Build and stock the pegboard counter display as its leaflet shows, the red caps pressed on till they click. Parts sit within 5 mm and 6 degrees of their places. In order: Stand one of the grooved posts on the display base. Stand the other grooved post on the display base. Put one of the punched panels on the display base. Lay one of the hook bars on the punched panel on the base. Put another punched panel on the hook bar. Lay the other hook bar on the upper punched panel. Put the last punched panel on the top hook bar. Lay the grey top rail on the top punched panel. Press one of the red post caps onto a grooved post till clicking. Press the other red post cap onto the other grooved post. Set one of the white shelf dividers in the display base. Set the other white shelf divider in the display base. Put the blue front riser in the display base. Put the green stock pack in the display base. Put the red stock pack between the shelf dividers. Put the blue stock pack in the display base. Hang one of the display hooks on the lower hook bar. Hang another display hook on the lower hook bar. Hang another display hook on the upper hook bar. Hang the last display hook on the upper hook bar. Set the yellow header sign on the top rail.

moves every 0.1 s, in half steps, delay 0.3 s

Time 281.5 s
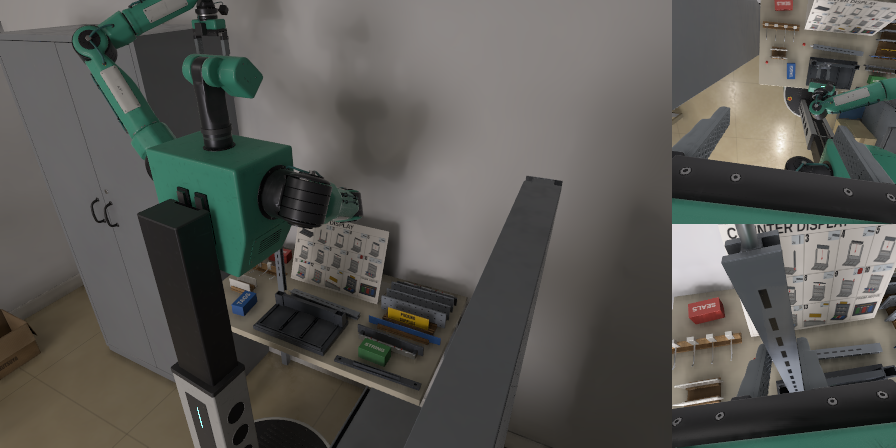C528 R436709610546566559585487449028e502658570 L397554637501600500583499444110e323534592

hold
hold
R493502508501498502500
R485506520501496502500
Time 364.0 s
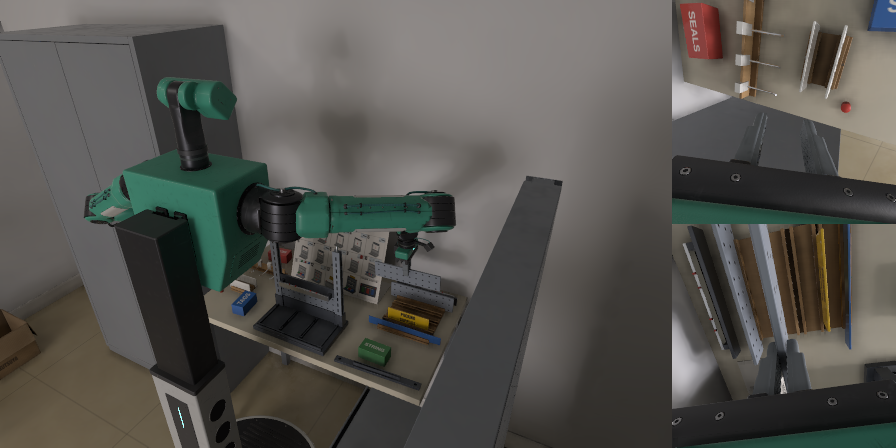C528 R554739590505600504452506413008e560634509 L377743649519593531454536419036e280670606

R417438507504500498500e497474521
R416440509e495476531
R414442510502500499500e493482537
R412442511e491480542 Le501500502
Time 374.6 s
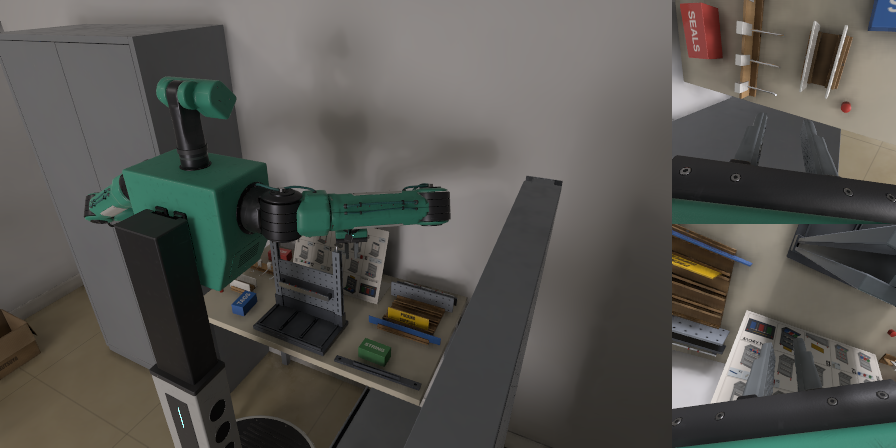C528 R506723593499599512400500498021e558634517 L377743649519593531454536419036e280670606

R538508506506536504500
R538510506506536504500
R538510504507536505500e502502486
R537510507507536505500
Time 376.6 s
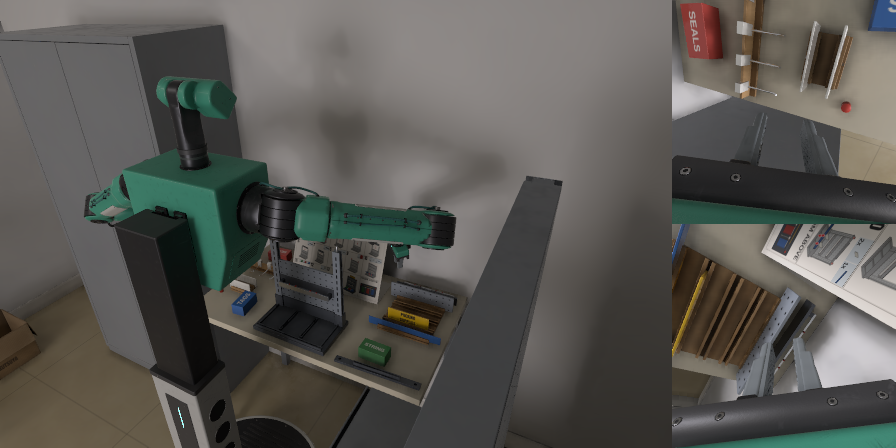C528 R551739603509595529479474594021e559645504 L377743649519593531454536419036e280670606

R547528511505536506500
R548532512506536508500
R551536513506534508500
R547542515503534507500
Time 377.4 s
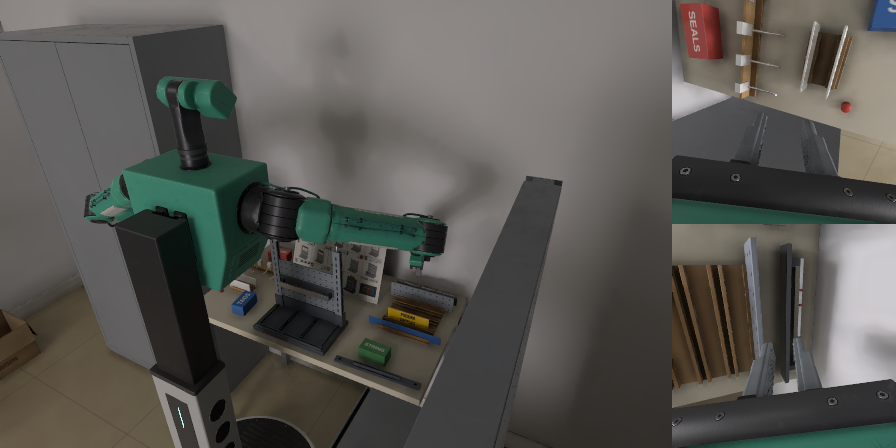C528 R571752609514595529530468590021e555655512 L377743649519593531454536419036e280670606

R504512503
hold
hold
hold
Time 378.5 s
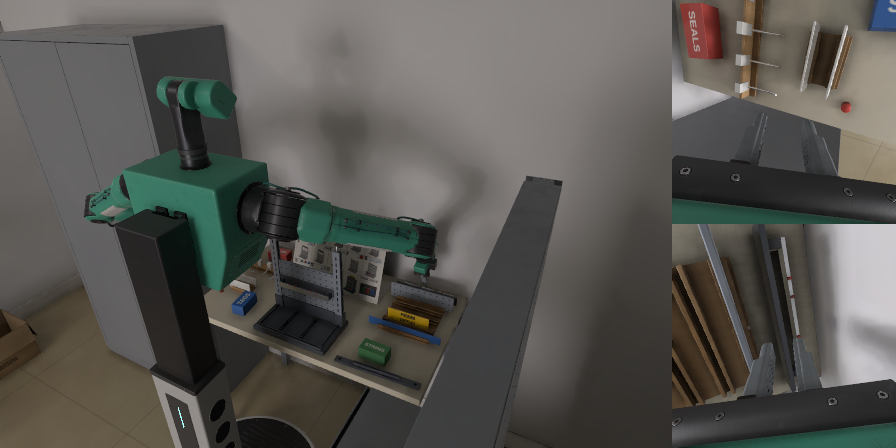C528 R579763612515595528547468582021e551661519 L377743649519593531454536419036e280670606

R506530504498500501500
R507546505
R508550507
R507548505498500501500
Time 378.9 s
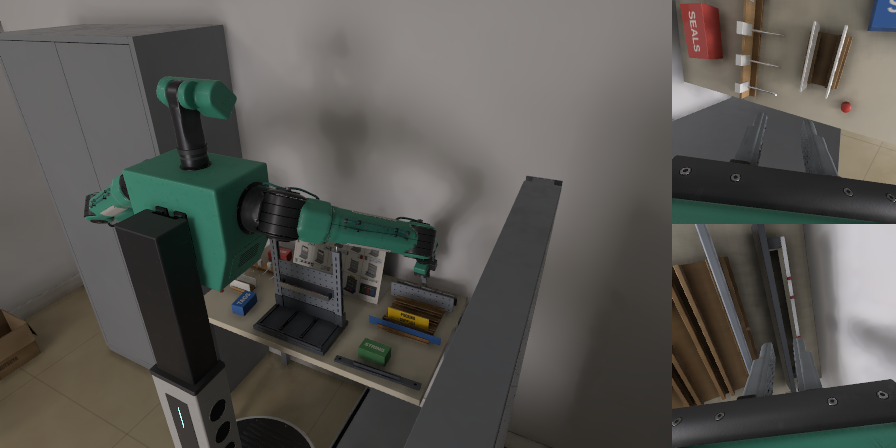C528 R579765613515595528547468582021e550662520 L377743649519593531454536419036e280670606

R507542505
R506536504
R504532505501500497497
R504526505
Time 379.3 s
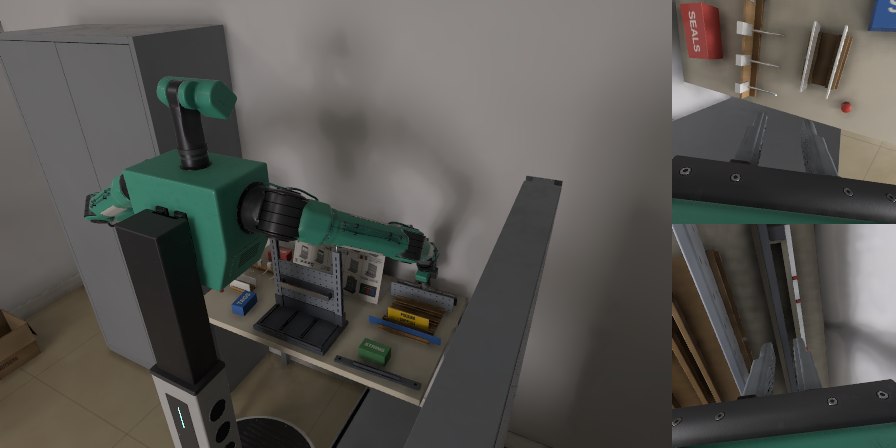C528 R581776614514595526547470583021e544670528 L377743649519593531454536419036e280670606

R502520504
R500510500
hold
R498498496500500500500
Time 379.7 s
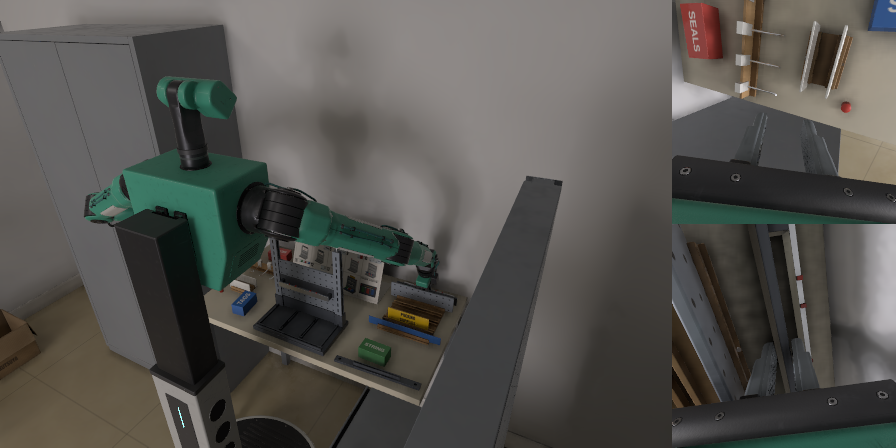C528 R582783616515595527547469583018e537676534 L377743649519593531454536419036e280670606

R498498496500500500483
hold
hold
hold
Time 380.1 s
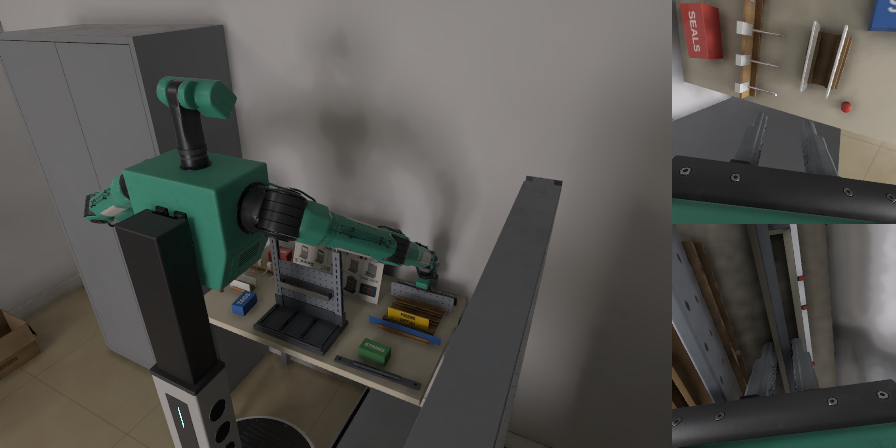C528 R582784616515595527547470583018e535678536 L377743649519593531454536419036e280670606

hold
hold
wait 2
R498494496
R498484496
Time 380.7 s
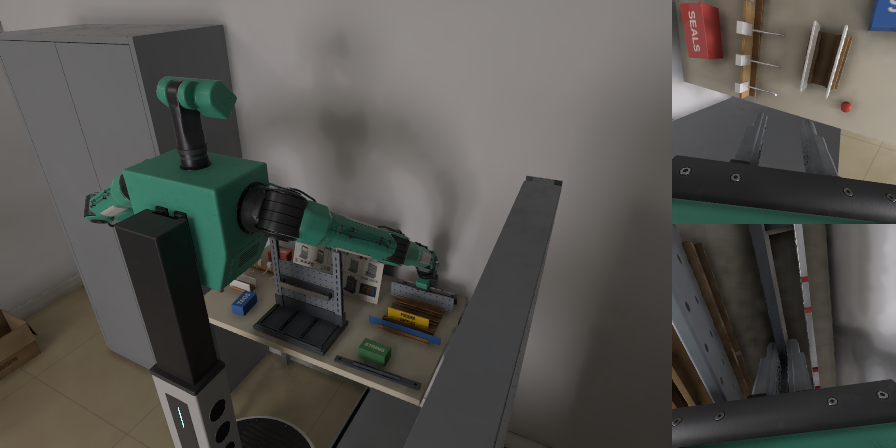C528 R582784616515595527547470583008e534678536 L377743649519593531454536419036e280670606

R499470498
R499466498e523474491
R498468496
R497478499
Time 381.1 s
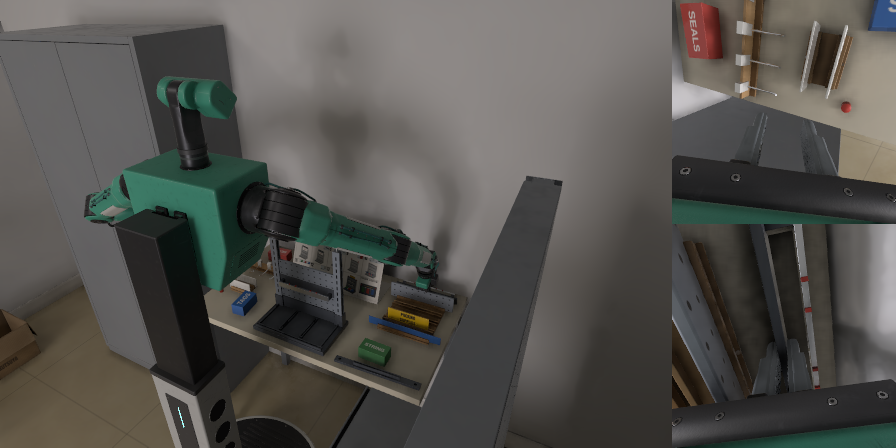C528 R582783616515595526547470583008e536677535 L377744649519593531454536419036e280670606

hold
R497496499
hold
R498494496
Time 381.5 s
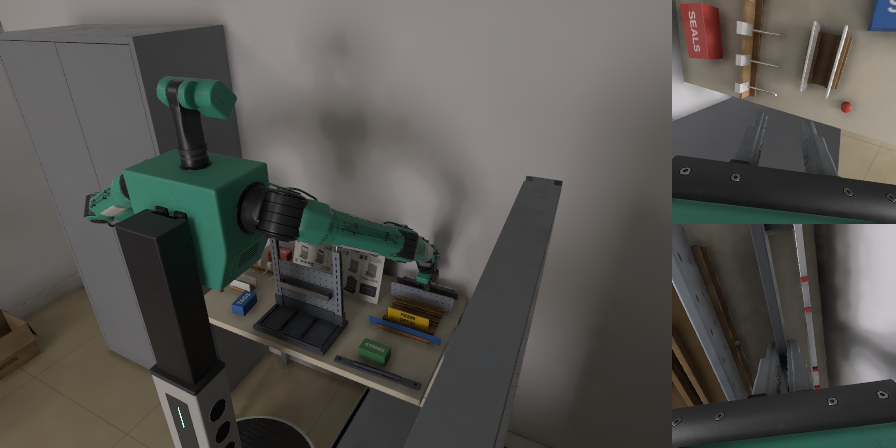C528 R582778616515595526547470583008e540672532 L377743649519593531454536419036e280670606

R498480496500498500500
R498460496499494498500
R494434492497486499500
R485416487495478498500
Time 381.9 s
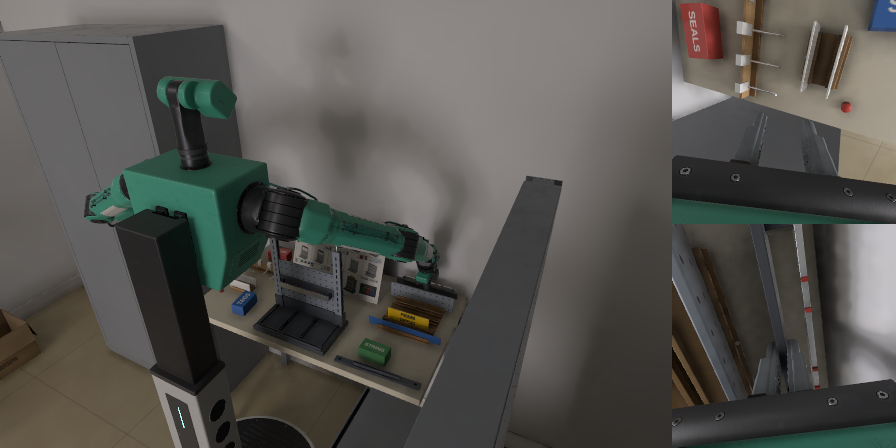C528 R582777616515595526547470583008e541672532 L377743649519593531454536419036e280670606

R481402484493472499500
R477398480492468497500e538438459
R474400479492466497500e533438462
R473404480490464498500e526446470
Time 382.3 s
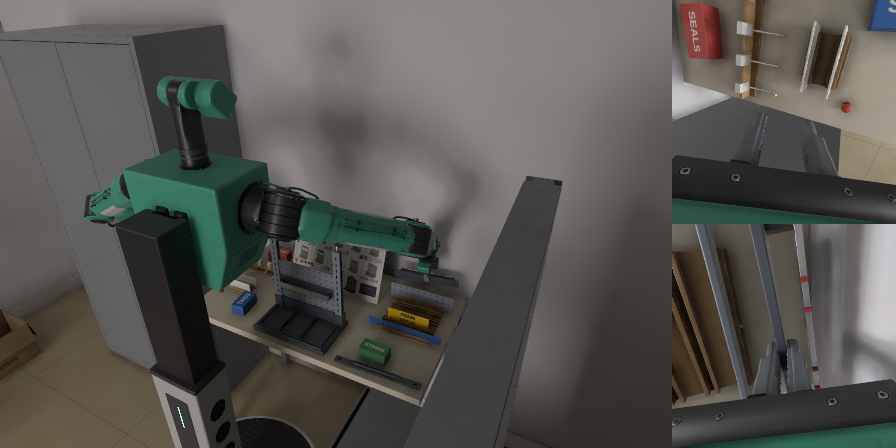C528 R580763615513596525535472589008e548664525 L377743649519593531454536419036e280670606

R471408481491464500500e520456477
R471412481491464500500e516458477
R471416481491464500500e512464479
R469418482491464500500e510464484
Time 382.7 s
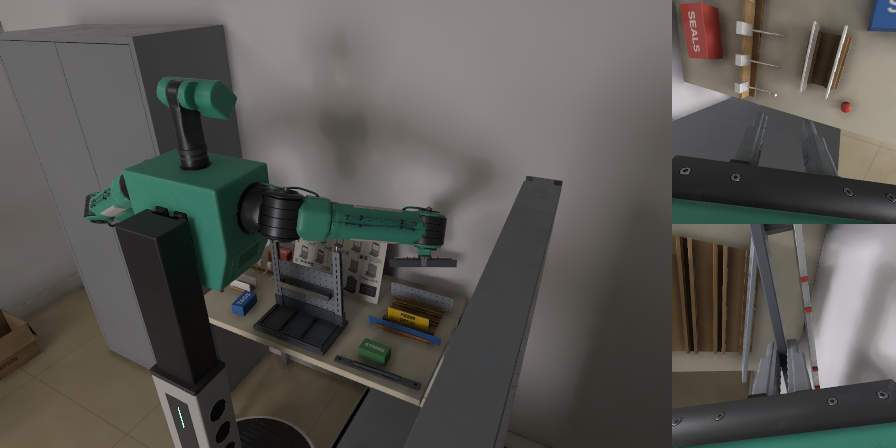C528 R575742611509597522510477597008e556650515 L377743649519593531454536419036e280670606

R467420482493464499500e509464487
R467422482493464499500
R466424485494464501500
R466424485494464501500
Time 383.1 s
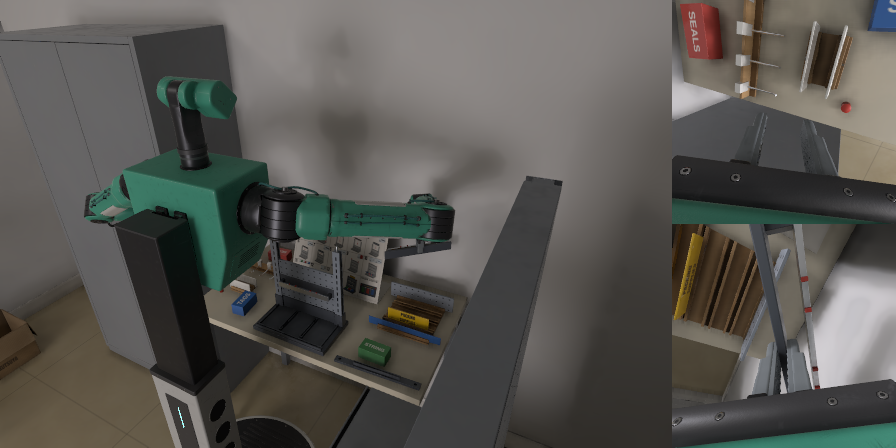C528 R570726607504598518487483598008e559641509 L377743649519593531454536419036e280670606

R464426486494464501500
R464428486494464501500
R464430486494464501500e502472504
R461432488496464500500e502468504
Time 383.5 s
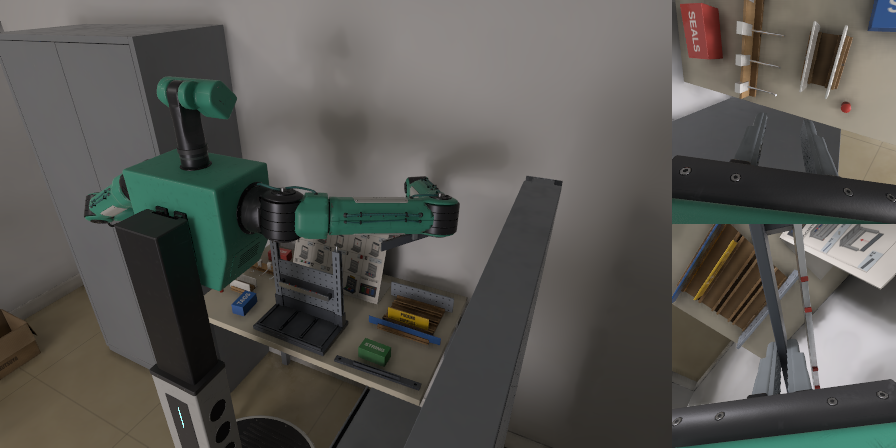C528 R562708604500599513458488590008e560635505 L377743649519593531454536419036e280670606

R460434490496464500500e500476509
R460436490496464500500e500480509
R458438491496464502500
R456442492496464502500
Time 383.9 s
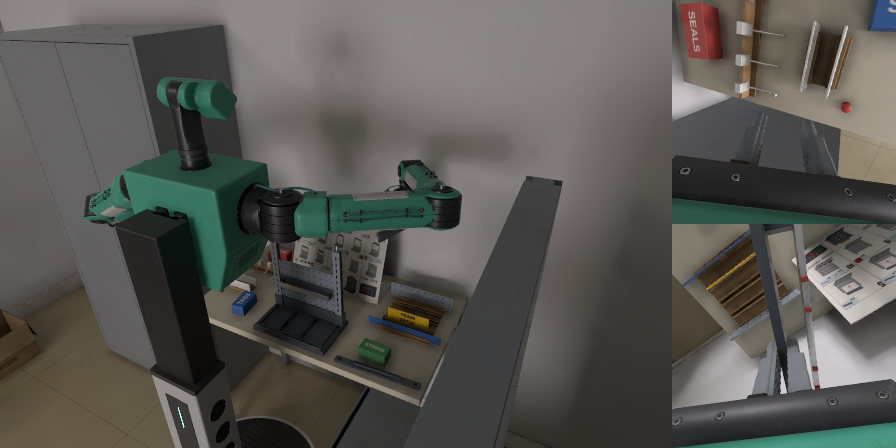C528 R554693601497600509435491576008e561628504 L377744649519593531454536419036e280670606

R455442495498464501500
R455444495498464501500
R453446494498464501500
R453452494498464501500
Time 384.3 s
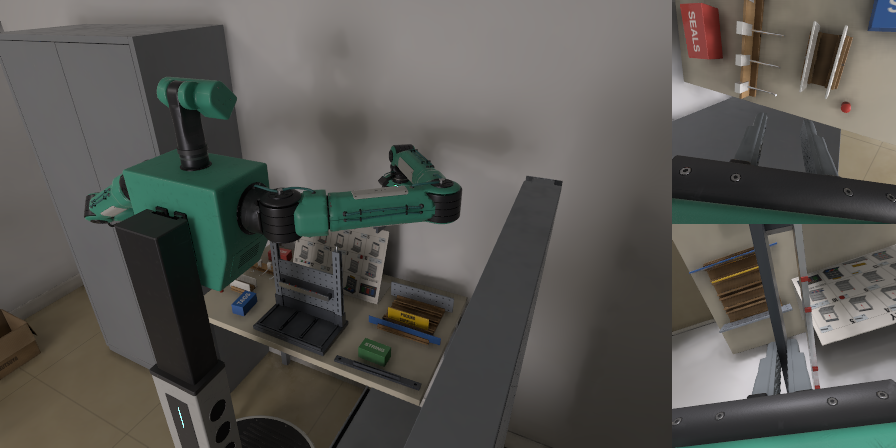C528 R545680600494600505417493555008e561624504 L377743649519593531454536419036e280670606

R452456497500464500500
R450458497500464500500
R447462496500464500500e494478525
R448466498500464500500
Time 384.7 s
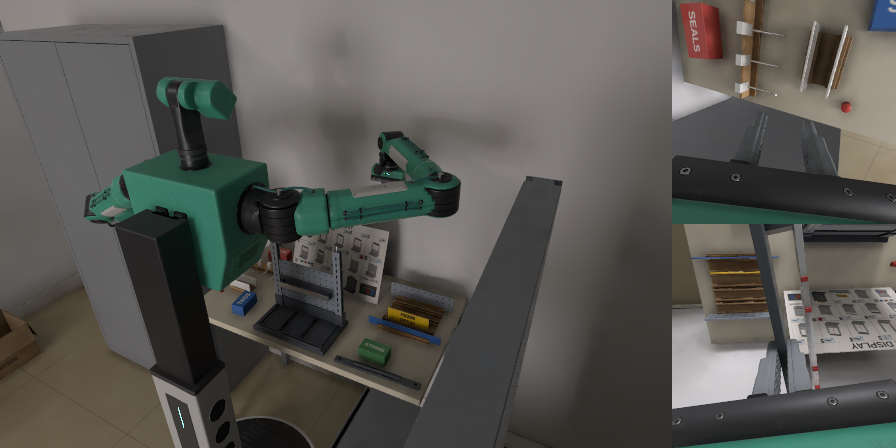C528 R535670599493600502405493530008e561621507 L377743649519593531454536419036e280670606

R444474498502464499500
R442482499502466499500
R440488500504466498500
R439496498504464498500
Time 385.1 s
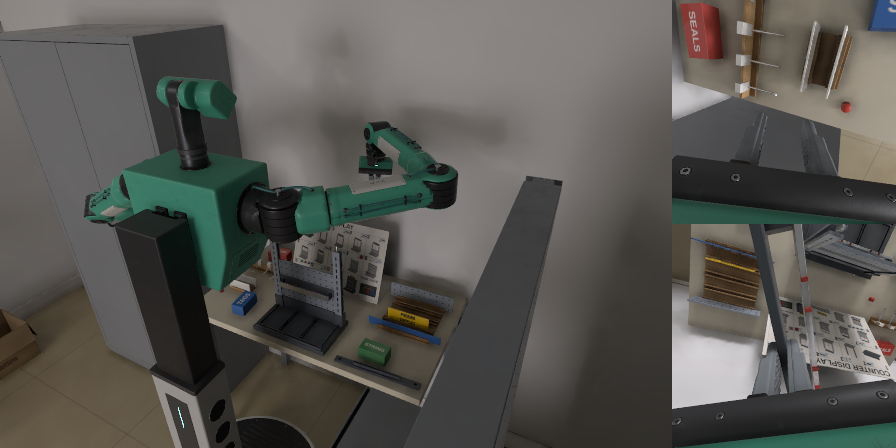C528 R524662599493600500400493503008e560617511 L377743649519593531454536419036e280670606

R435510498504464498500
R433524499505464497500
R428540499507466497500
R426552498508466494500e490518538
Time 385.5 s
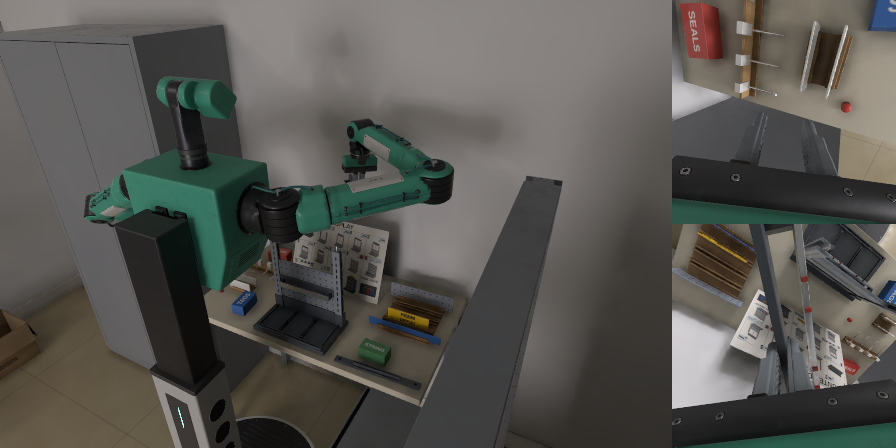C528 R510661600494600501403495476008e558616517 L377743649519593531454536419036e280670606

R423562497510466493500e484518545
R425566496509468491500e483524548
R424568494507468492500e480528552
R426562493507466492500
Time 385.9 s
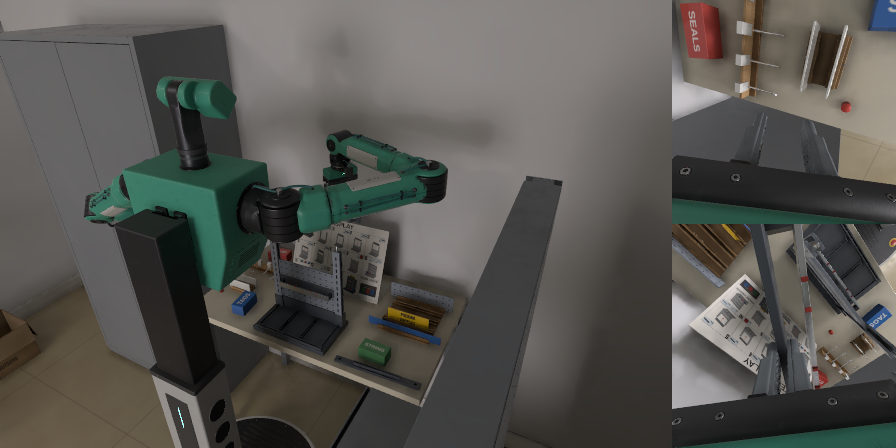C528 R497669600497600504411499454008e556619525 L377743649519593531454536419036e280670606

R429548492506466490500
R434530492504466489500
R442512490500468491500
R451498490499470494500
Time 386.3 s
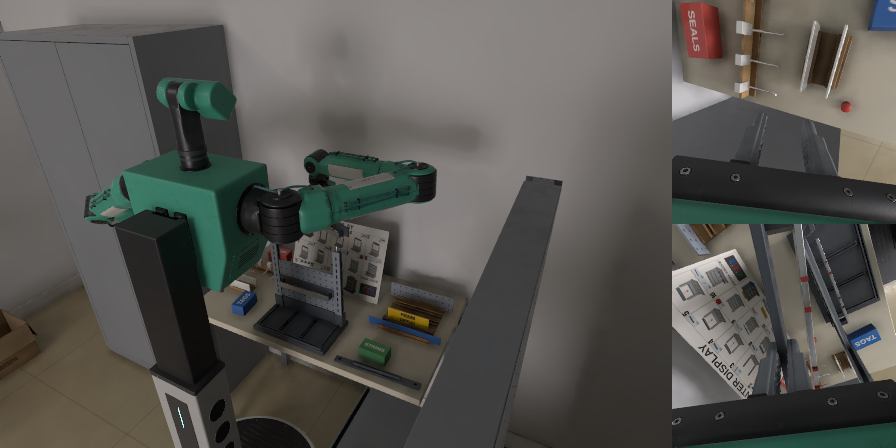C528 R478685599502599511429509431008e552625536 L377744649519593531454536419036e280670606

R467488491500478496500
R481486493499486498500
R493492495
R500496496500498500500
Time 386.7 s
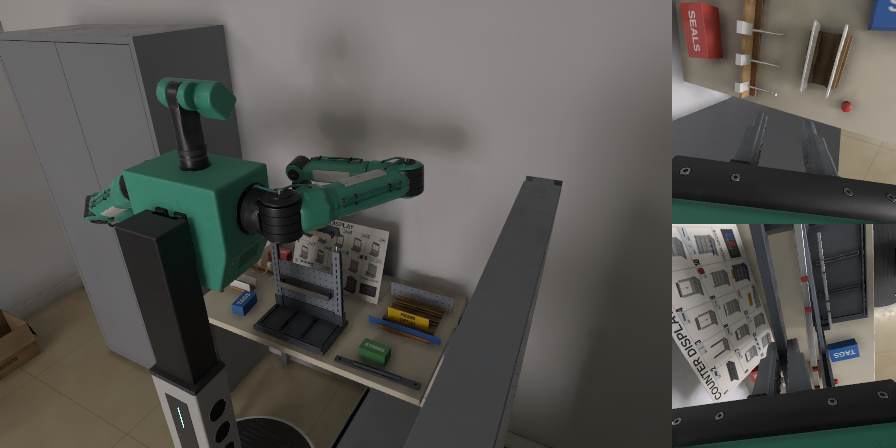C528 R466688598506599513448514416008e546626547 L377744649519593531454536419036e280670606

hold
hold
hold
hold
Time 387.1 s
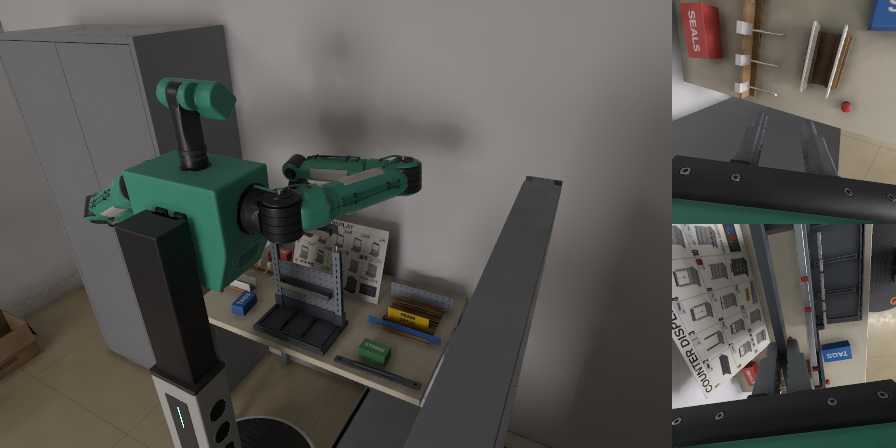C528 R464687598506599512452514414008e544625549 L377744649519593531454536419036e280670606

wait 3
R497504484501500497500
R493508472
R492514469
R492520470501500497500
R495526476
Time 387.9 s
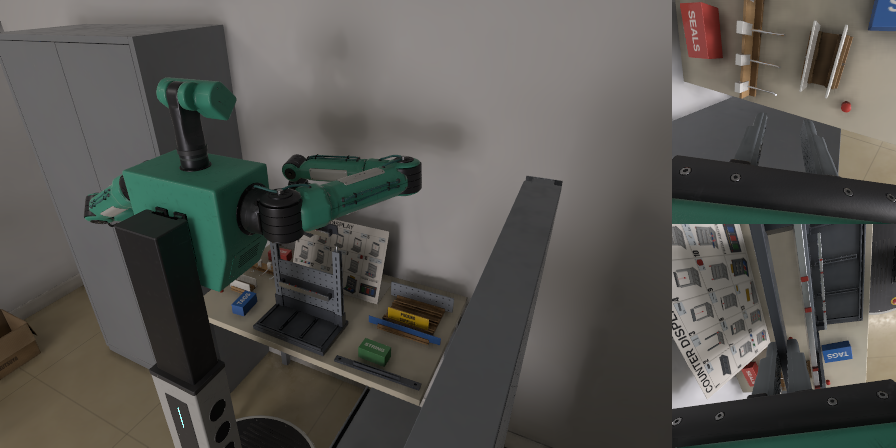C528 R464687597506599513452514414008e544625549 L377744649519593531454536419036e280670606

R497526484
R499522489
R498520492
R499516494
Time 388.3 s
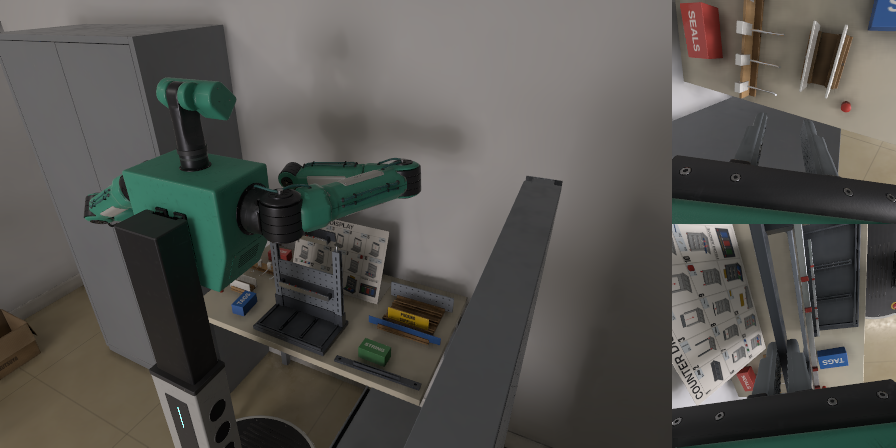C528 R462692591508599513452516414008e544628550 L377743649519593531454536419036e280670606

R500514496e500502500
R501512497
R500508496
R499504494
